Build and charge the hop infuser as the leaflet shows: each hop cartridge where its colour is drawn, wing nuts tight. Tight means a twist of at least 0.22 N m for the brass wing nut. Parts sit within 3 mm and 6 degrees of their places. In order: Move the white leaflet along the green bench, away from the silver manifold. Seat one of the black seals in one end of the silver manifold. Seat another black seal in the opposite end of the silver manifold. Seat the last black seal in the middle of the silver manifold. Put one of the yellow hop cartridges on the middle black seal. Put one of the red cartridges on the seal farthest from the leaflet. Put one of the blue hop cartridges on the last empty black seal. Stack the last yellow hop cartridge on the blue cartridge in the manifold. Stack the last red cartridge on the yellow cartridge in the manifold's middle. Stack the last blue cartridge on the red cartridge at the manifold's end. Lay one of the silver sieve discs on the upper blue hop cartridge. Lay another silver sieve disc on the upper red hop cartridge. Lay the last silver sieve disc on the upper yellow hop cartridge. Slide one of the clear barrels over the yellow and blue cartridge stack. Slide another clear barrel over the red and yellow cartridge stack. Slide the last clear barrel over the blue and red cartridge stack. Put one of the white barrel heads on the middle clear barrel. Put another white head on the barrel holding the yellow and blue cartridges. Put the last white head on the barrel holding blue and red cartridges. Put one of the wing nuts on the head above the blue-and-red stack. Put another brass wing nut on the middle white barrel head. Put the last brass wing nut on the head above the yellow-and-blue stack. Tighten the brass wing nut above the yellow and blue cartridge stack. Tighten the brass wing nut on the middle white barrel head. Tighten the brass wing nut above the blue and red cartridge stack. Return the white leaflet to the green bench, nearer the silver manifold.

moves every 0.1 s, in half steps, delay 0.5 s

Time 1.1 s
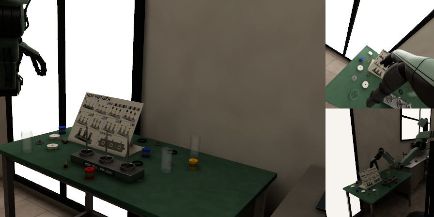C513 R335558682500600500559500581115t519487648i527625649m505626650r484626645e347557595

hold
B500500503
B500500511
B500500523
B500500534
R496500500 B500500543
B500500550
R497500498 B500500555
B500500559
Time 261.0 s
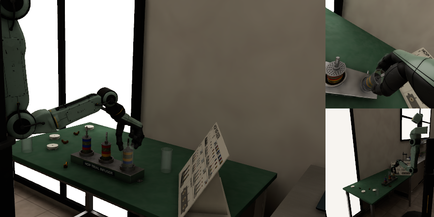C513 R470622614500600500578500562049t519520649i531587650m508588650r486552567e379582544

R513428509t500491500i500511500m500511500r500497509
R538432519t500490500i500511500m500510500r500498507
R563448531t500491500i499509500m500509500r500499505
R582474543t500495500r500500503
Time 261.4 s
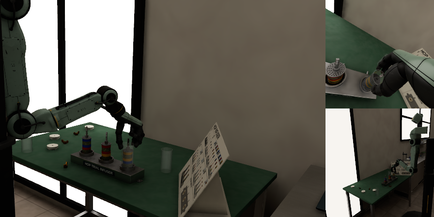C513 R470619614500600500578500562054t519517649i531590650m508591650r486552567e380582545

R591500547
R591520547r500500501
R590532546r500500501
R583544544
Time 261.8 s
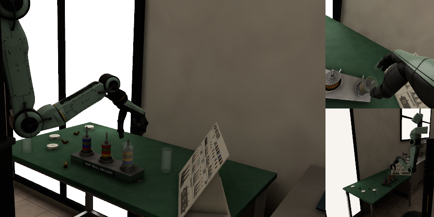C513 R475605616500600500578500562079t519506649i531604650m508604650r486548577e391581552

R577554540
R565564532
R547566523
R523552512
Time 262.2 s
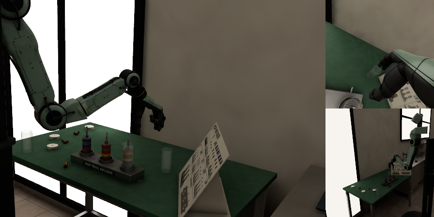C513 R493605625499600500578501562086t519503649i530608650m508608650r486548579e404577560

R505536503
R498518499
hold
hold
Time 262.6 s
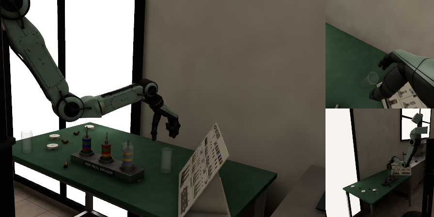C513 R511618635498600499578502562086t519503649i530608650m508609650r486548580e419569568

R500502500
hold
hold
hold
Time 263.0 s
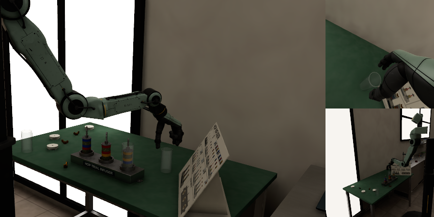C513 R513625636499600500578501562086t519503649i530608650m508609650r486548580e419569569

R500514500t500502500i500499500m500497500
R501530503t500506500i500495500m500493500
R501538503501500498500t500509500i500492500m500490500
R499536502t500510500i500490500m500489500
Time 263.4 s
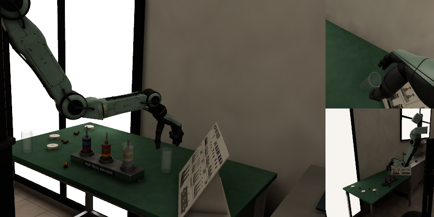C513 R513625636500600500578500562086t519503649i530608650m508609650r486548580e419569568

R498526499t500510500i500490500m500489500
R500514500t500509500i500490500m500489500
Rt500509500i500490500m500489500
Rt500509500m500494500
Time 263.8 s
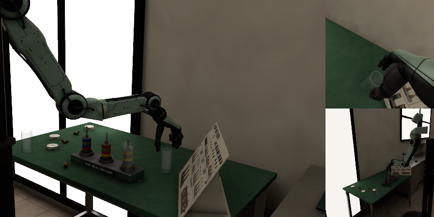C513 R513630636500600500578500562076t519508649i530604650m508602650r486548580e419569569

Rt500497499i500494499m500499499
Rt500501499i500498499m500497498
Rt501508499i500496499m500494498r500500498
Rt501516498i500495499m500493498r500500496
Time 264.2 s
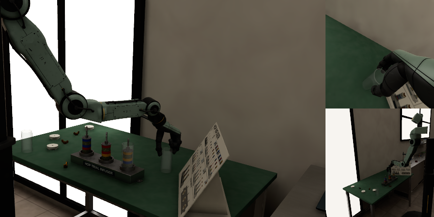C513 R513634636500600500578500562054t519518649i530593650m508590650r486548580e419569569

Rt501517498i500494499m500492498
Rt501517498i499493499m500491498r500500496
R500490500i499492499r500500497
R500480500r500500497
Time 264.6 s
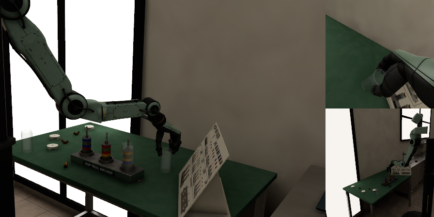C513 R513634636500600500578499562050t519518648i530587650m508587650r486548580e419569569

R500464500r500501497
R498452499
R500450500r500501497
R500458500
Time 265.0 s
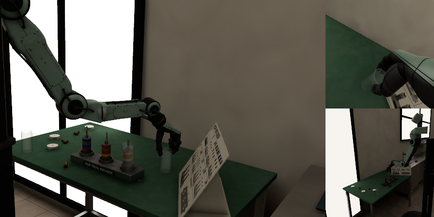C513 R513634636500600500578499562047t520520649i531587650m508587650r486548575e419569569

R500476500r500501497
hold
R500500500
Rr500501499
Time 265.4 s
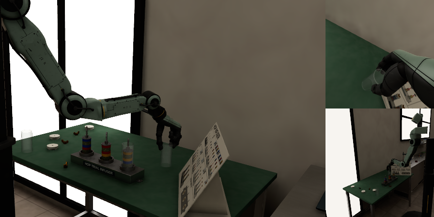C513 R513626636501600501578499562047t520520649i531587650m508586650r486549571e418569568

R500496500
R496486500
R490474501498498499500
R472456499498494499500
R452440498500492500500
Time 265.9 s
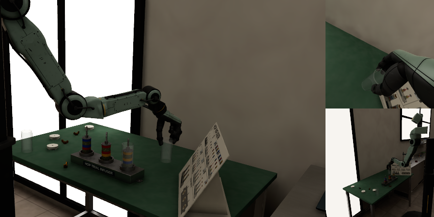C513 R513621636500600501578499562047t520520649i531587650m508586650r486550568e419569568

R432434495499492502500
R419434496499490502500
R413438494499490502500
R411442495499490502500
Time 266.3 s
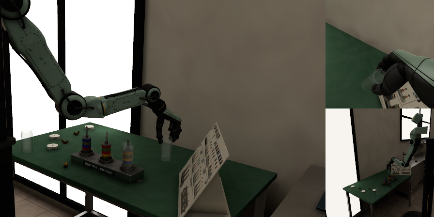C513 R512618636501600500578499563047t520520649i531587650m508586650r486551567e418569568

R411446495500490504500
R406448494500490504500
R403450495499490502500
R403454495499490502500
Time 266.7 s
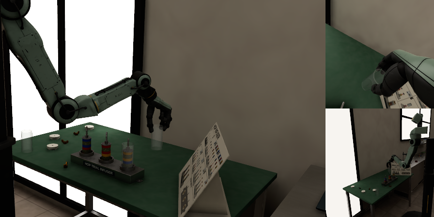C513 R498604635501600500574499567047t520520649i531586650m508586650r486551567e410573565

R402458494498490503500
R401464496498490503500
R405474496498490503500t500516497m500492498
R415488495498492503500
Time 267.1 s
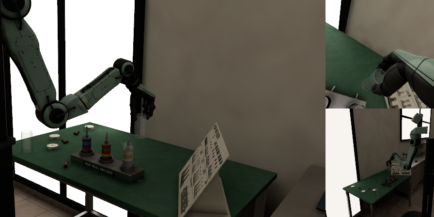C513 R476591634501600501568499573047t520520649i531586650m508586650r486551567e399578561

R441514496501494503500
R468538498
R488560500499498502500
R497572501499498502500
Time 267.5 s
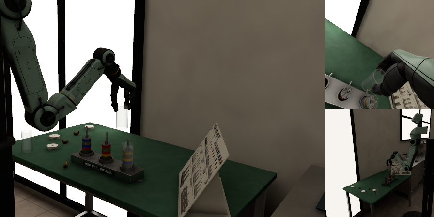C513 R454582633502600500563499578047t520520649i531586650m508586650r486551567e391580559

R500560500
R500536500
R498516499
hold
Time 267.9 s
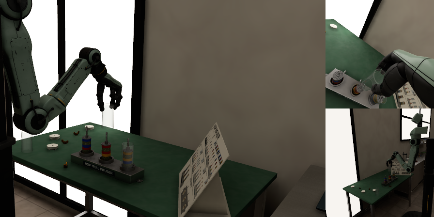C513 R443585632501600500560499580047t520520649i531587650m508586650r486551567e385581554

R500500500
hold
hold
R500506500502500497500
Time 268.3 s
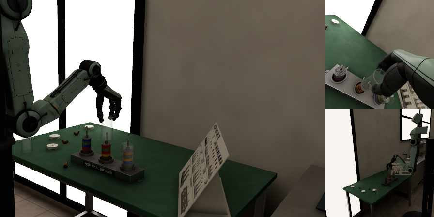C513 R443597632500600500559500581047t519520649i531587650m508586650r486551567e381582548

R498512499502500494500
R498516499
R500520500501500498500
R500522500
R500524500
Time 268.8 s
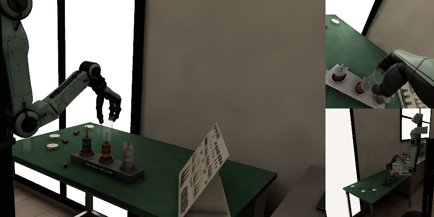C513 R443598632500600500559500581047t519520649i531587650m508586650r486551567e380582548

R500532500
R497550498
R500558500
R500562500
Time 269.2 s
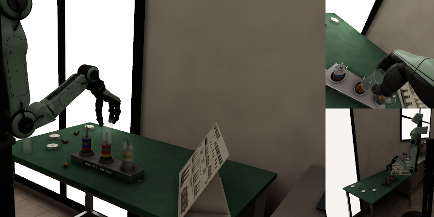C513 R443601632503600501559498581047t519520649i531587650m508586650r486551567e378582545

R498550499
R500530500
R500518500
R500516500
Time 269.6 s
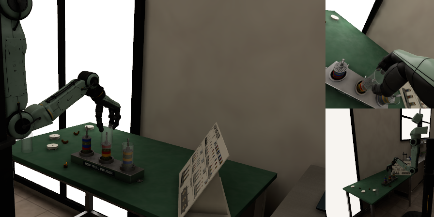C513 R443609632503600500559498581047t519521648i531587650m508587650r486551567e376582543

R500512500
R500508500
hold
hold
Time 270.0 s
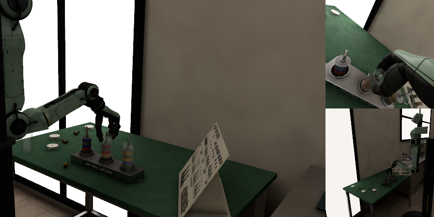C513 R443620632503600501559498581047t519521648i531587650m508587650r486551567e374582540

hold
Rt501508499i499496499m500496499
Rt500501500i500499500m500499500
Rt500499500i500501500m500501500
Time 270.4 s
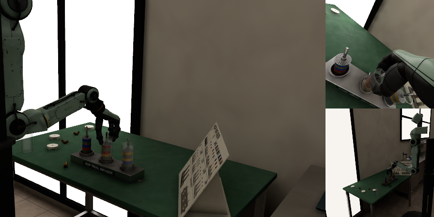C513 R443623632503600501559498581047t519521648i531587650m508587650r486551567e373582540

R500498500i500501500
R500494500t500499500i500501500m500501500
R500488500i500501500m500501500
R500480500t500496500i500506500m500506500r500500501
R500472500t500493500i500510500m500510500r500498506
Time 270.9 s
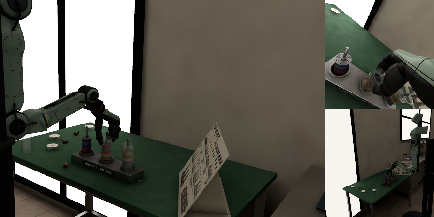C513 R443622632503600501559498580049t519519648i531587650m508587650r486551567e373582540

R494460501t500491500i500512500m500512500r500499506
R485450505500498500500t501490500i500512500m500512499r500499506
R460454517499496502500t501489500i500511500m500511499r500499506
R432462528499496502500t501493500r500499506
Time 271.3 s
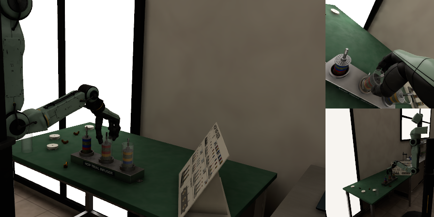C513 R443621632503600501559498580052t519518648i531589650m508589650r486551567e374582540

R414472535500494500500t500497500r500499504
R407480538499494502500t500501500
R405486537501494503500
R404490538501492503500
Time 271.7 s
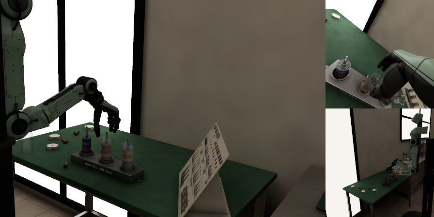C513 R440611633503600501559497581077t519507649i531603650m508603650r486550574e374582541

R404494538499492502500
R406496539501494503500
R404498538501494503500
R404500538501494503500
